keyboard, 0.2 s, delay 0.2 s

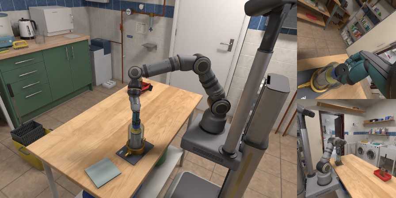R -26 545 728, 0 100 0, 2 0 -100, 30, tips 13 16 104, 18 60 106, 3 58 105. Base. Camera 1558, 3 50 86, 100 -6 0

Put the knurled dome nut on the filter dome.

> d1 e21 x15 index 1 2 1
